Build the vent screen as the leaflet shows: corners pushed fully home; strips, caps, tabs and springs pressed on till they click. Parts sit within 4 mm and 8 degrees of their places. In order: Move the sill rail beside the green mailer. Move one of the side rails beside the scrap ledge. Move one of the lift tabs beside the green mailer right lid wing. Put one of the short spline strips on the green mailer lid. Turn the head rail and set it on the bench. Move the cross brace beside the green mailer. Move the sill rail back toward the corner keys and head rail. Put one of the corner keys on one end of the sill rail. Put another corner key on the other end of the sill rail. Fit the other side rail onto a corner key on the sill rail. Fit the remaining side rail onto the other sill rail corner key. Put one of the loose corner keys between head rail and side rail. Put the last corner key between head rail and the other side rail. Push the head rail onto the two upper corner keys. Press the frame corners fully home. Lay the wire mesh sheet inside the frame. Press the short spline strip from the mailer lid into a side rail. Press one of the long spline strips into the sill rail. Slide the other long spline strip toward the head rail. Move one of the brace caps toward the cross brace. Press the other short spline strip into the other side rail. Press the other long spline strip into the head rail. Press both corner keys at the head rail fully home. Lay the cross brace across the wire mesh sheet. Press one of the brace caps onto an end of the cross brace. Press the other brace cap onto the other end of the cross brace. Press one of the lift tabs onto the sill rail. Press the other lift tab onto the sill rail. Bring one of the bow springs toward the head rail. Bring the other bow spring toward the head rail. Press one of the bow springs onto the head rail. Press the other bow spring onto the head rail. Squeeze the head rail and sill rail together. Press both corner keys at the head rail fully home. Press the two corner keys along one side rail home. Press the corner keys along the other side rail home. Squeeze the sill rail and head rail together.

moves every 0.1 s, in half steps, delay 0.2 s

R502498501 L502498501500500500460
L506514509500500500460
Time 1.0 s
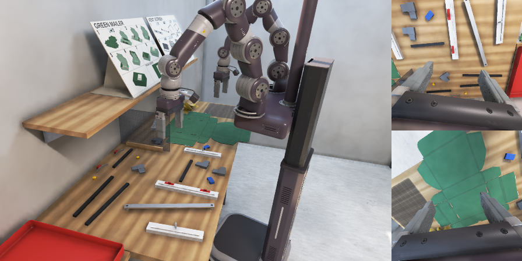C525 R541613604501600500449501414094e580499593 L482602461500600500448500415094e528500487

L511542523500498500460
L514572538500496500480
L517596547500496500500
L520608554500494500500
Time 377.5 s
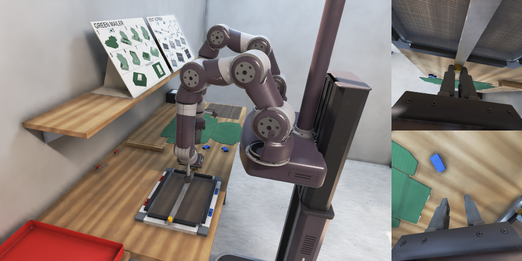C525 R507651533501600500542500409033e525527528 L505657490517574565403499526013e504547447

L503498500500500500512
hold
hold
hold
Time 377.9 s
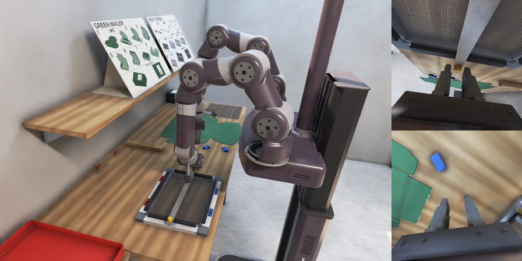C525 R507652533501600500542500409033e525527528 L504657490517574565403500526025e504546447

L501496498
L501482498
L501468498
L501466498
L503472500
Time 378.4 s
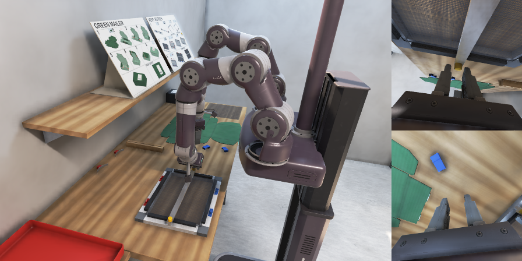C525 R507651533501600500542500409033e525527528 L505654490517574565403499526025e505543447

L503484500
hold
L501498498
hold
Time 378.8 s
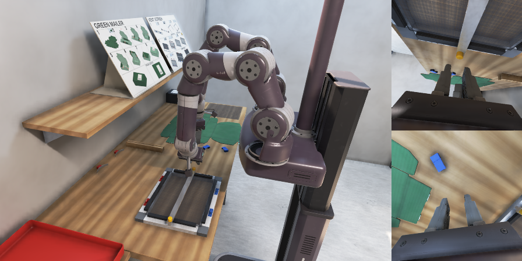C525 R507651533501600500542500409033e525527528 L505650490517574565403499526025e506540446

R504498501500498500510
R518500513500492500500
R535502531500482500500
R551504545502474501500
R561506555502468501500
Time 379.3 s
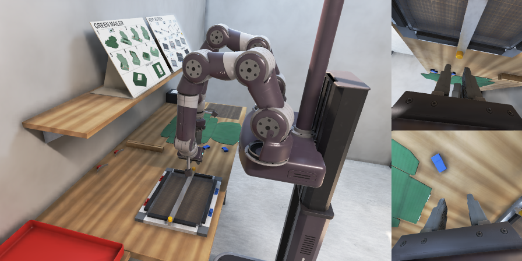C525 R509652535501600500545499411043e527527530 L505650490517574565403500526025e506540446

R560514554502468501500
R550520544500474500500e520518544
R529528524500484500500
R511530508
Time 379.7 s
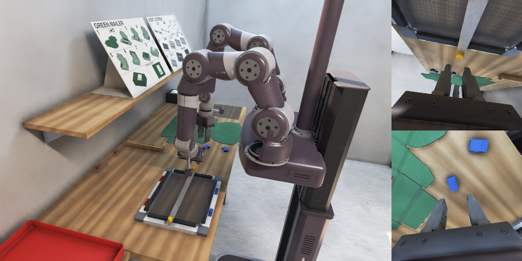C525 R520654546500600500563500423043e531528541 L505650490517574565403500526025e506540446

R502518501
Re515510493
Re517504490
Re518504489
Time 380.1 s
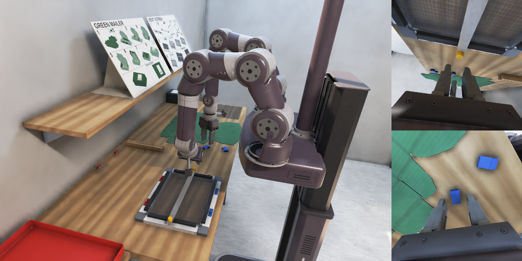C525 R523659548500600500567500426043e530532543 L505650490517574565403500526025e506540446

Re516504489
Re516504489
Re516504489
R501500496
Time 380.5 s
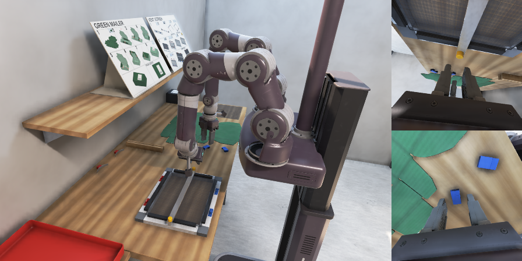C525 R523659548500600500567500426043e530532543 L505650490517574565403500526025e506540446

Re514504488
Re516504489
Re518502489
Re517502490
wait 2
R500514500500502500500
R502532501e477532515 Le501500498
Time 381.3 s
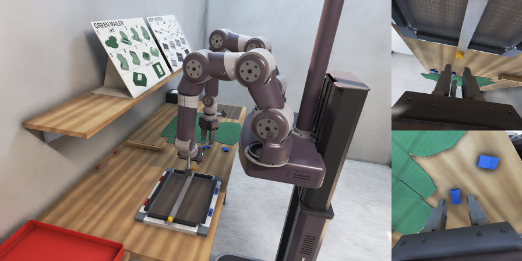C525 R523659548500600500567500426043e530532543 L505650490517574565403500526025e506540446

R502540501500502500500
R499536502
R500524500502502501500
R501512498
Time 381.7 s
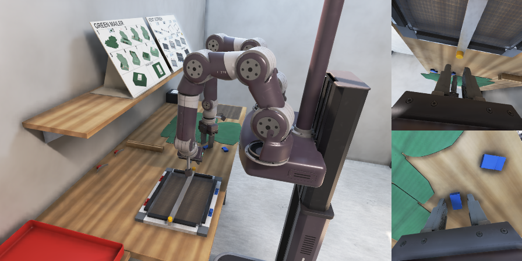C525 R522667548500600500566500425043e526539546 L505650490517574565403500526025e507540446

R501504498
R501502498500500500500
hold
hold
